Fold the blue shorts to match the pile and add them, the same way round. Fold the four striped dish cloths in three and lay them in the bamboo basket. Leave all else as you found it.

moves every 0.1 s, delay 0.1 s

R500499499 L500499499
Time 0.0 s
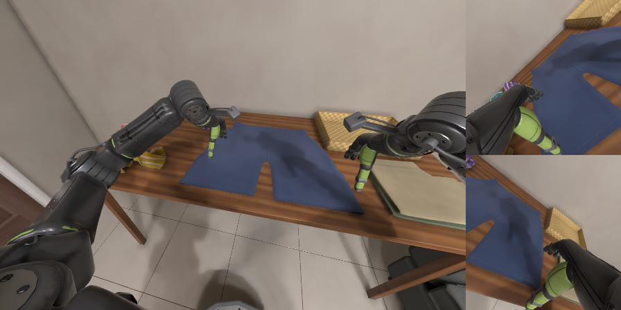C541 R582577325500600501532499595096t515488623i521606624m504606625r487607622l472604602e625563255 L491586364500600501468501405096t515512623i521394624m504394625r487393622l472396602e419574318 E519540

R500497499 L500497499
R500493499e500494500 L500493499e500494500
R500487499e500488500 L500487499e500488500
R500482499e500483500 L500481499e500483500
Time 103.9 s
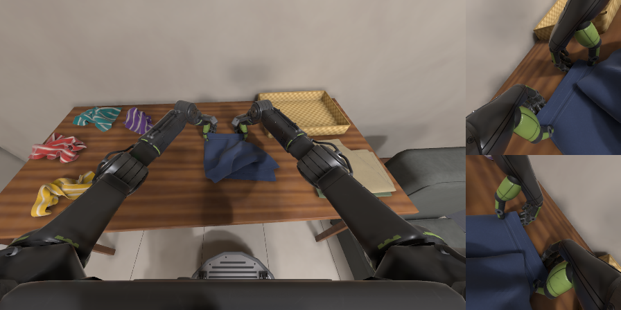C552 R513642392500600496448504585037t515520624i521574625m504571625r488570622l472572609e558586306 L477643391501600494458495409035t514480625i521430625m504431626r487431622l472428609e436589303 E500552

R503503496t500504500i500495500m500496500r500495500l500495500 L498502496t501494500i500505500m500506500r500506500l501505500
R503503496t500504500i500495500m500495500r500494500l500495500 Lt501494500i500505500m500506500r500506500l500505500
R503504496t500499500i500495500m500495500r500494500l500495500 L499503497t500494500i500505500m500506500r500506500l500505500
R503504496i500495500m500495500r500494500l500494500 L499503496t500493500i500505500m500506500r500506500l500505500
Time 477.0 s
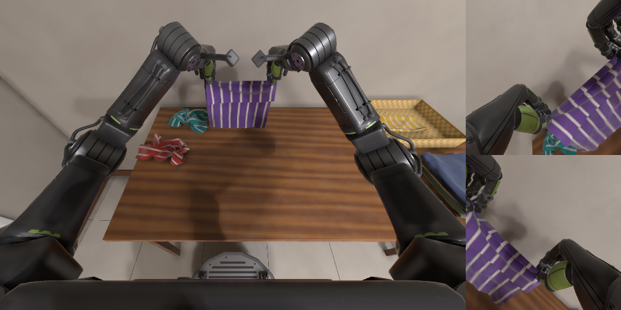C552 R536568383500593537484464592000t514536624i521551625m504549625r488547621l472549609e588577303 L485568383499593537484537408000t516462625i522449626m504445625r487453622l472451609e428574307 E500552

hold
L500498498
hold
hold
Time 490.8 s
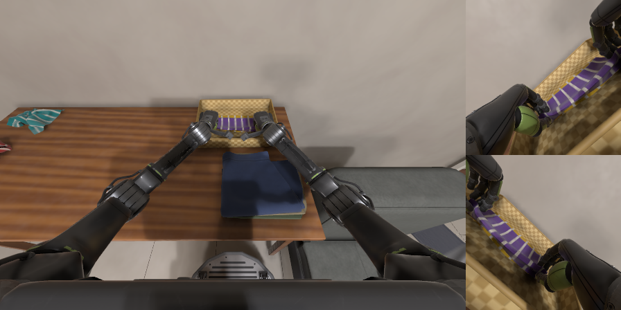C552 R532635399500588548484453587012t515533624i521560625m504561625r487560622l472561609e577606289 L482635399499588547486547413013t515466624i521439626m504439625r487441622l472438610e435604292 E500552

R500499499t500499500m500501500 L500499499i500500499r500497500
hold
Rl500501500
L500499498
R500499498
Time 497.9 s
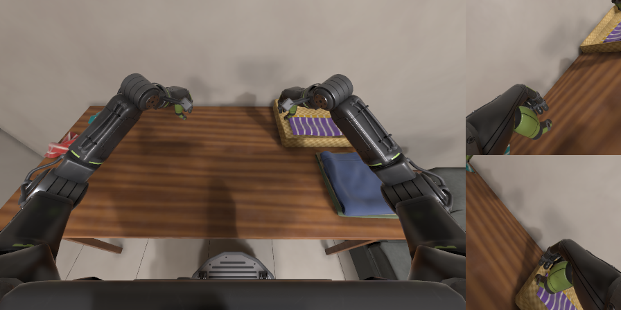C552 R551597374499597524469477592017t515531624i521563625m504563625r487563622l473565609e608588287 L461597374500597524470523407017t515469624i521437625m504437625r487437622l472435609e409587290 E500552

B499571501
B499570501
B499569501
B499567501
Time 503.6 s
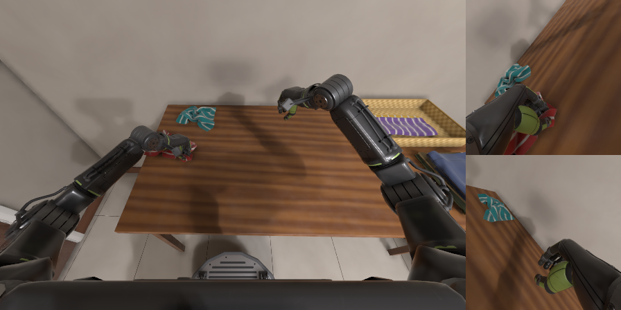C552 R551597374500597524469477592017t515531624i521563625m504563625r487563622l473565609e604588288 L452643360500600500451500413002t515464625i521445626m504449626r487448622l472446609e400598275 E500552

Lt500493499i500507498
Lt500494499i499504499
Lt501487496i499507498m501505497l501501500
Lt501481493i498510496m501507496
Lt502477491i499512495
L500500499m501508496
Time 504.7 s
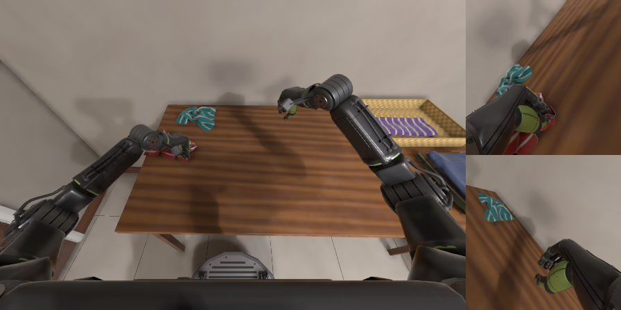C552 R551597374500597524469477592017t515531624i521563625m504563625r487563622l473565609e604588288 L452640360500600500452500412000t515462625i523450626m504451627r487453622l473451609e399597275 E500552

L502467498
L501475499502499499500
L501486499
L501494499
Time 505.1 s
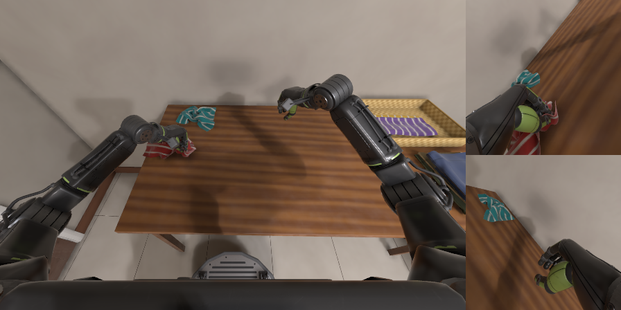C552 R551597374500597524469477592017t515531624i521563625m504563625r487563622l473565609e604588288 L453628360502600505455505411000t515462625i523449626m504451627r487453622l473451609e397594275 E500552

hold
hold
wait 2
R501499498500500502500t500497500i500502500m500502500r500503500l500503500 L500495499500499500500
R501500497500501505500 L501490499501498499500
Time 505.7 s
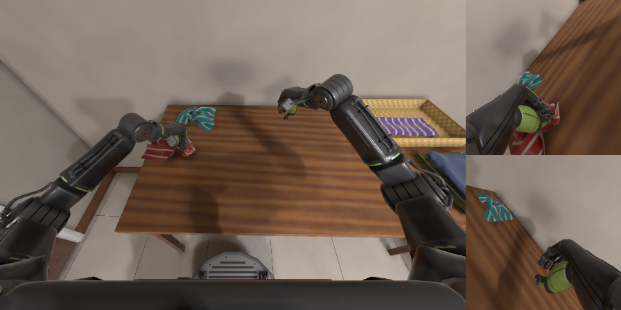C552 R551597374500597524469477592017t515531624i521563625m504563625r487563622l473565609e604588288 L453627359502600505455505411000t515462625i523449626m504451627r487453622l473451609e397594275 E500552

R502501494501502508500t500498500l500502500 L502482499502498498500
R502501492501503512500 L503475498502497497500
R502501492501503514500 L504470498502496497500
R502502492502503514500 L505470498502497497500
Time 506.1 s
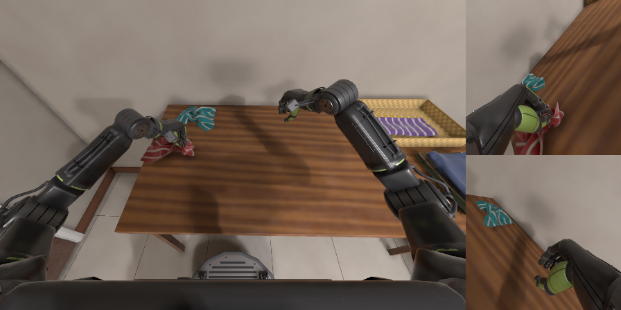C552 R552597372489596525474473593022t515528624i521565625m504565625r487566622l473568609e607591284 L454620359505600507458508410000t515462625i523449626m504451627r487453622l473451609e396593276 E500552

R501503492502503515500 L506470498503497497500
R501503493501503515500 L506470498503496496500e499492506
R501503493501503514500 L507469498502496496500
R501503492501503514500 L508470498502496496500
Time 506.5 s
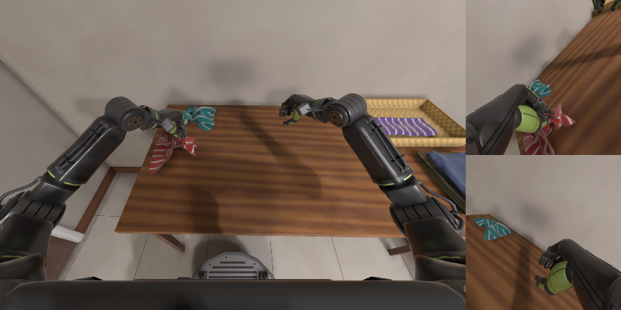C552 R551599370469591528485466593022t515528624i521565625m504565625r487566622l473568609e609596276 L457608359510599511464514408000t515462625i523449626m504451627r487453622l473451609e395590278 E500552

R500503493501504514500 L510470498502496496500
R499503493500504513500 L510469498503496496500
R497504494500504512500 L512469499503496495500
R496504494501504512500 L514469499503496495500
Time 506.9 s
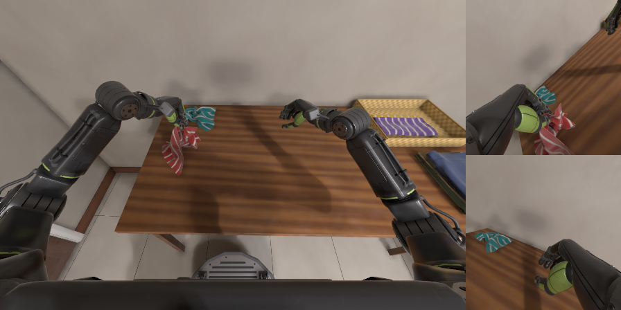C552 R551600367453583531497464593022t515528624i521565625m504565625r487566622l473568609e610601269 L461595359515598515470519406000t515462625i523449626m504451627r487453622l473451609e397587282 E500552

R495504494501505513500 L515469499502496495500
R495504494500505513500 L515469499503496495500
R495504494500504513500 L516470500503496495500
R495504494500504513500 L516471500503495495500
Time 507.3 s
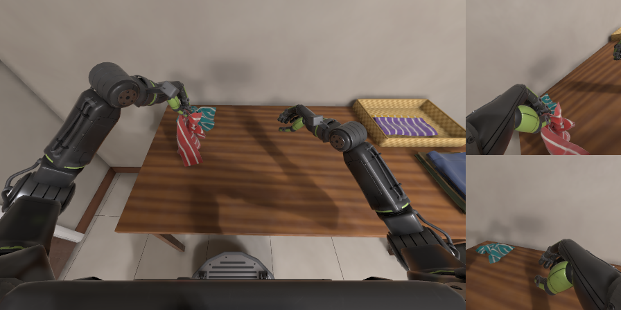C552 R548602365440572535510464593022t515528624i521565625m504565625r487566622l473568609e607607263 L467582359521596520478525406000t515462625i523449626m504451627r487453622l473451609e401585288 E500552

R495505494500505513500 L516472499502495495500
R495505494500505513500 L516473499502496495500
R494505494499504513500 L517473499502496495500
R495505494498504514500 L517474499502496495500
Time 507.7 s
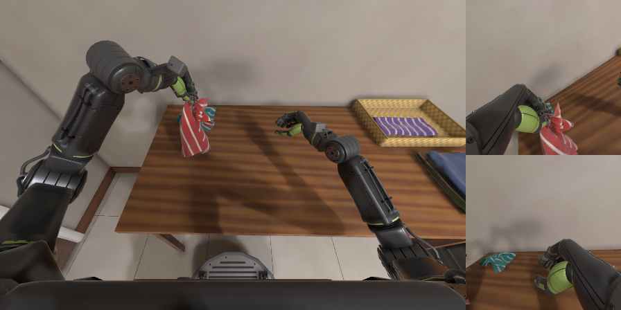C552 R546604363430559539523467592022t515528624i521565625m504565625r487566622l473568609e602613257 L474570359527593525486530405000t515462625i523449626m504451627r487453622l473451609e407582294 E500552

R495505494498505514500 L517475499502496495500
R494505494498505514500 L517476499502495495500
R493505495498504514500 L517477499502496495500
R494504495498504512500 L516479500502496495500
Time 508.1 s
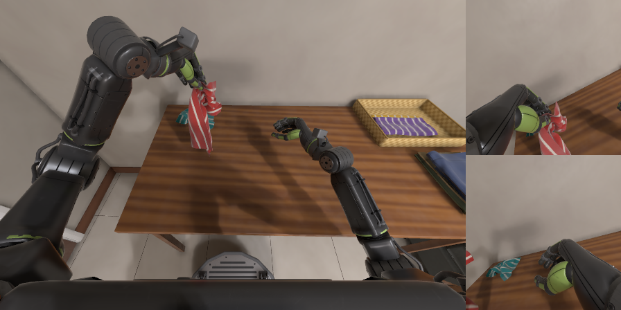C552 R543606361421545542535476591022t515528624i521565625m504565625r487566622l473568609e595619251 L482559359532590530495533406000t515462625i523450626m504451627r487453622l473451609e415578301 E500552

R496503496499503509500 L512484500502497496500
R497502497500502506500 L508489499501498498500
R498500498500501503500
R499499499 L501497499
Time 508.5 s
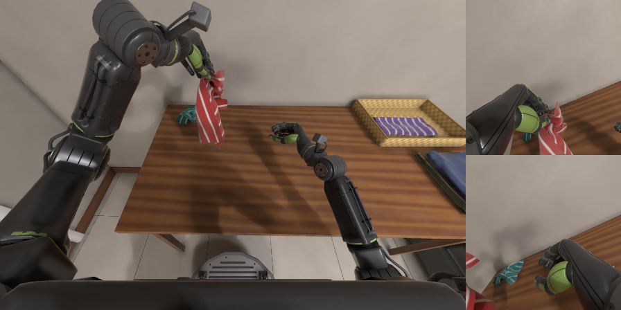C552 R541607360418534545542483589022t515528624i521565625m504565625r487566622l473568609e590623247 L488552360536587533501535406000t515462625i523450626m504451627r487453622l473451609e420575305 E500552

hold
hold
hold
hold
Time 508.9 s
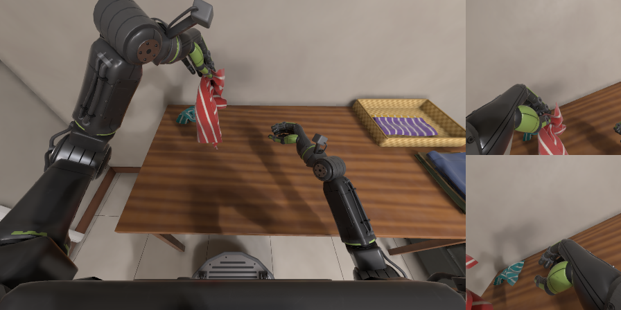C552 R541607360417533545542483589022t515528624i521565625m504565625r487566622l473568609e589623247 L488552360535587533501535406000t515461625i523450626m504451627r487453622l473451609e421574305 E500552

hold
hold
hold
hold
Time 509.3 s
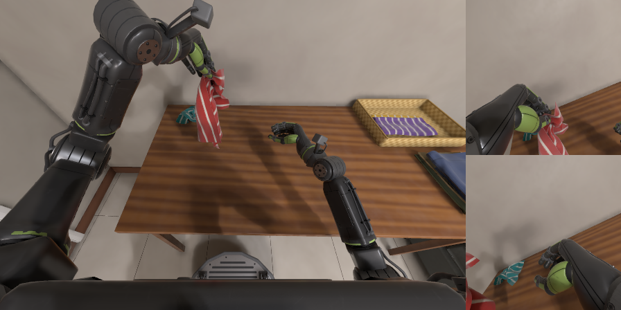C552 R541607360417533545542483589022t515528624i521565625m504565625r487566622l473568609e589623247 L488552360535587533501535406000t515462625i523450626m504451627r487453622l473451609e421574305 E500552

hold
hold
hold
R499500499 L499499498
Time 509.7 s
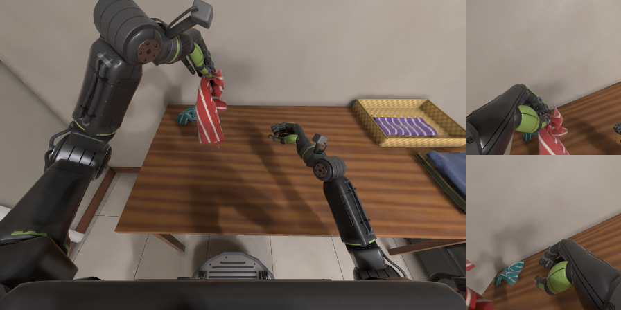C552 R541607360417533545542483589022t515528624i521565625m504565625r487566622l473568609e589623247 L488552360535587533501535406000t515462625i523450626m504451627r487453622l473451609e421574305 E500552

R498500499
hold
L499499499
hold
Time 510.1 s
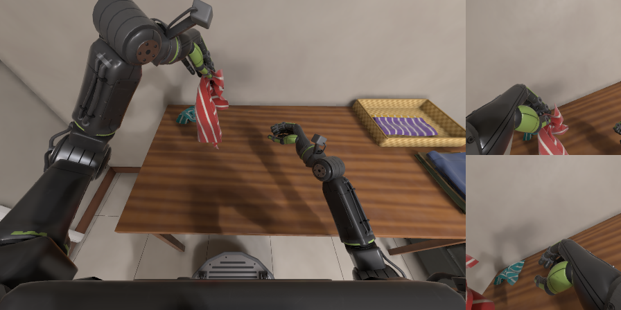C552 R541607360417533545542483589022t515528624i521565625m504565625r487566622l473568609e589623247 L488552360535587533501535406000t515462625i523450626m504451627r487453622l473451609e420574305 E500552

hold
L500499499
hold
hold
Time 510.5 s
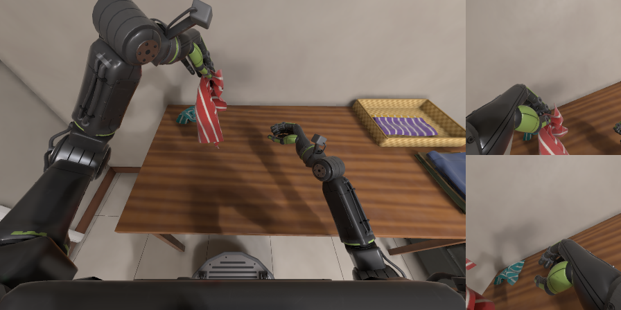C552 R541607360417533545542483589022t515528624i521565625m504565625r487566622l473568609e589623247 L488552360535587533501535406000t515462625i523450626m504451627r487453622l473451609e420574305 E500552

hold
hold
hold
hold
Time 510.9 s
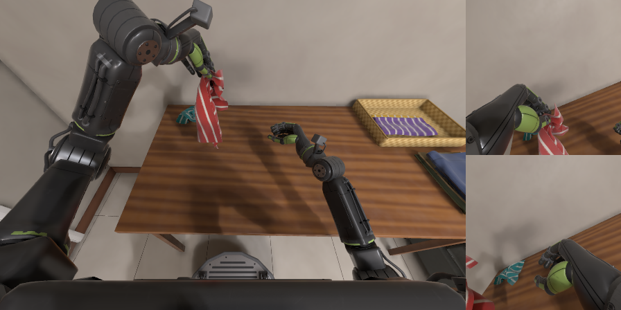C552 R541607360417533545542483589022t515528624i521565625m504565625r487566622l473568609e589623247 L488552360535587533501535406000t515462625i523450626m504451627r487453622l473451609e420574305 E500552

hold
hold
hold
hold
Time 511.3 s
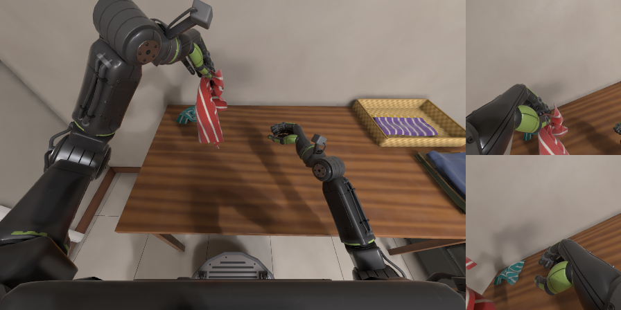C552 R541607360417533545542483589022t515528624i521565625m504565625r487566622l473568609e589623247 L488552360535587533501535406000t515462625i523450626m504451627r487453622l473451609e420574305 E500552

hold
hold
hold
hold
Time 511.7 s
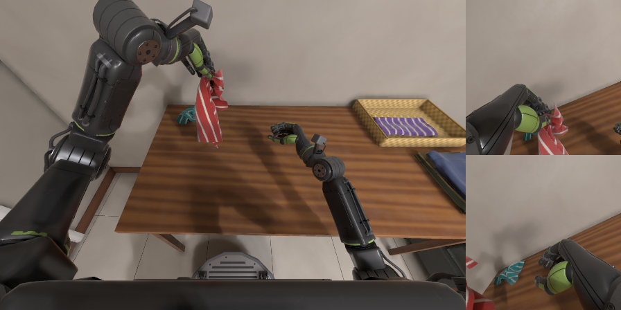C552 R541607360417533545542483589022t515528624i521565625m504565625r487566622l473568609e589623247 L488552360535587533501535406000t515462625i523450626m504451627r487453622l473451609e420574305 E500552

hold
hold
hold
hold
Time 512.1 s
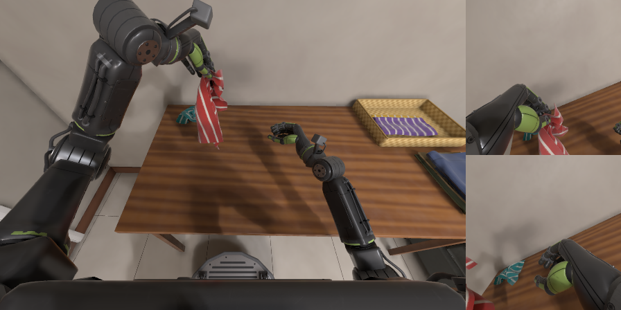C552 R541607360417533545542483589022t515528624i521565625m504565625r487566622l473568609e589623247 L488552360535587533501535406000t515462625i523450626m504451627r487453622l473451609e420574305 E500552

hold
hold
hold
hold
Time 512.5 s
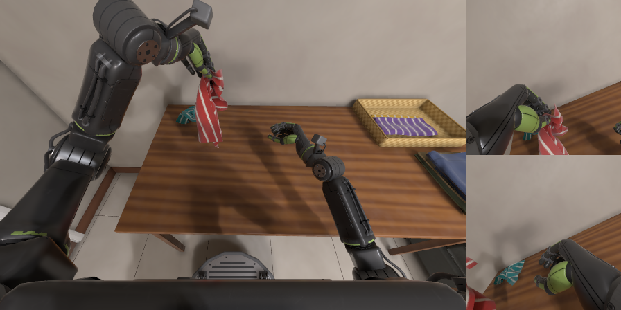C552 R541607360417533545542483589022t515528624i521565625m504565625r487566622l473568609e589623247 L488552360535587533501535406000t515462625i523450626m504451627r487453622l473451609e420574305 E500552

hold
hold
hold
hold
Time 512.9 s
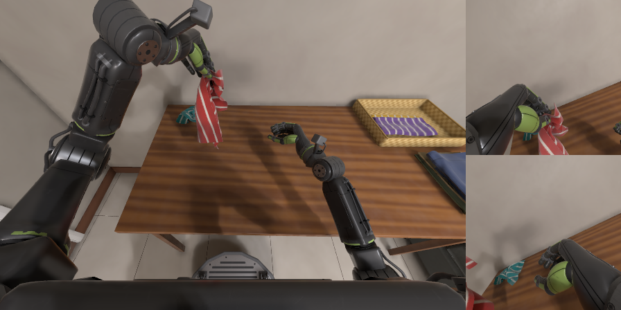C552 R541607360417533545542483589022t515528624i521565625m504565625r487566622l473568609e589623247 L488552360535587533501535406000t515462625i523450626m504451627r487453622l473451609e420574305 E500552

hold
hold
hold
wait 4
R500498501500498501500
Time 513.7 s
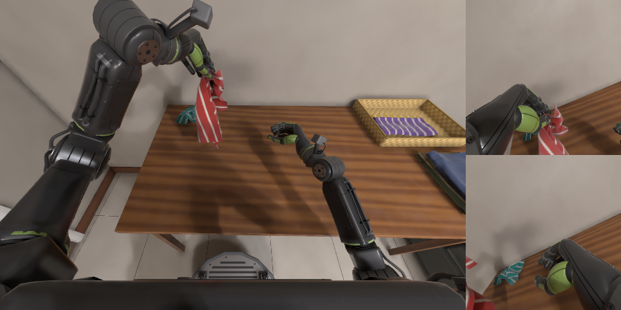C552 R541607360417533545542483589022t515528624i521565625m504565625r487566622l473568609e589623247 L488552360535587533501535406000t515462625i523450626m504451627r487453622l473451609e420574305 E500552

R500497504501495502500
R500495508502491504500
R499494511503489506500
R499494512503488507500e529475524
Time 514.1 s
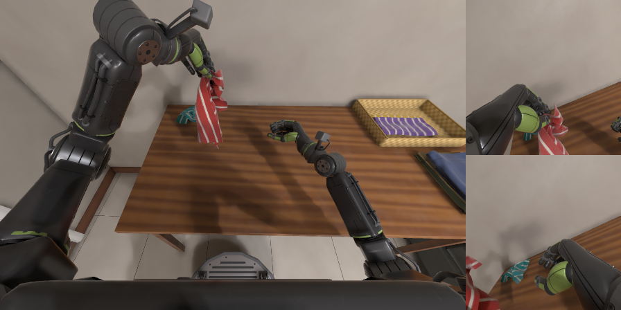C552 R540606363412529537534483593022t515528624i521565625m504565625r487566622l473568609e595619251 L488552360535587533501535406000t515462625i523450626m504451627r487453622l473451609e420574305 E500552

R498493512502488507500e512484523
R495491512502487508500
R491490510503486508500
R488489508504486508500
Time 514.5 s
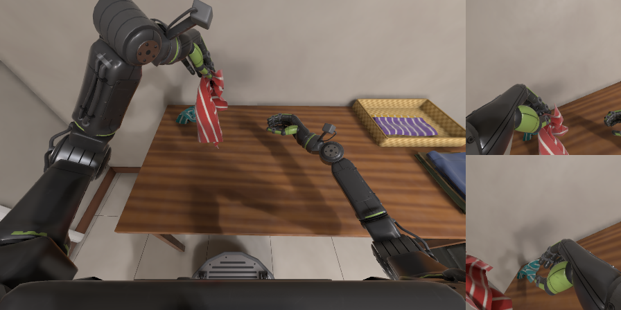C552 R538603367404518521518483597022t515528624i521565625m504565625r487566622l473568609e601613260 L488552360535587533501535406000t515461625i523450626m504451627r487453622l473451609e420574305 E500552

R487489507504486508500
R486489507504486508500
R485489507503487507500
R483489506503487507500
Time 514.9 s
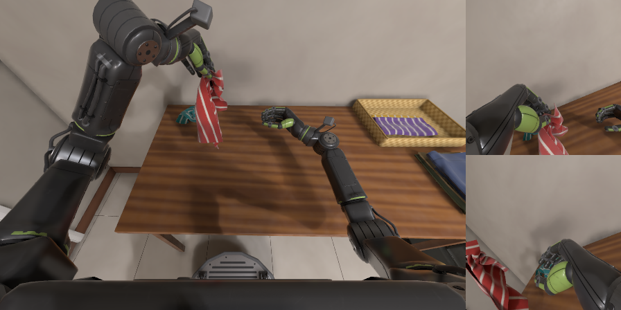C552 R533599370400506500499479598022t515528624i521565625m504565625r487566622l473568609e590614270 L488552360535587533501535406000t515461625i523450626m504451627r487453622l473451609e420574305 E500552

R482489505503486508500
R482489504503486508500
R481488504503487507500
R479487502502491505500
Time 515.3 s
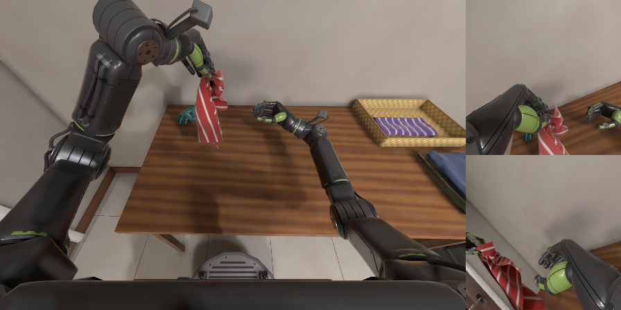C552 R526594372402495480482473595022t515528624i521565625m504565625r487566622l473568609e581610282 L488552360535587533501535406000t515461625i523450626m504451627r487453622l473451609e420574304 E500552

R477487500501495502500
R474486498e492497506
R473486496e495499503
R478489496500500500500e496500501
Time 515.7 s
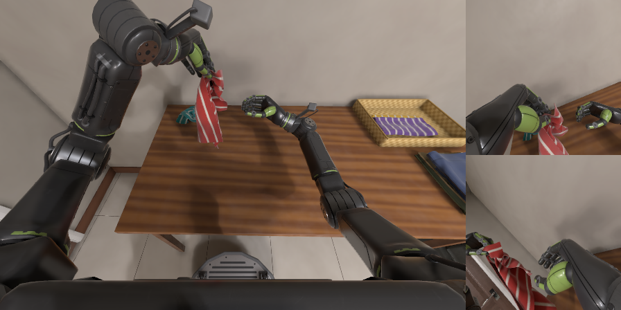C552 R515589372404492473476471593022t515528624i521565625m504565625r487566622l473568609e575607288 L488552359535587533501535406000t515461625i523450626m504451627r487453622l473451609e420574304 E500552

R485493497
R492496498
hold
hold
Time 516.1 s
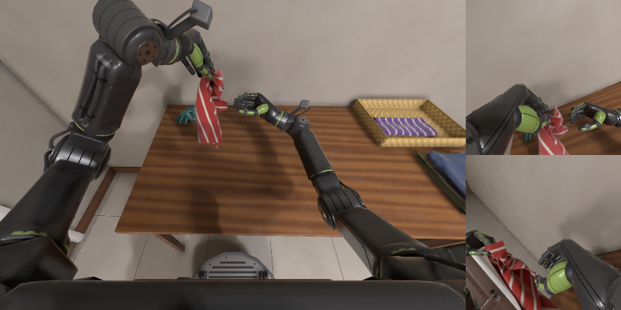C552 R509586371404492473476471593022t515528624i521565625m504565625r487566622l473568609e574607288 L488552360536587533501535406000t515461625i523450626m504451627r487453622l473451609e420574304 E500552

hold
hold
hold
R501499499
hold
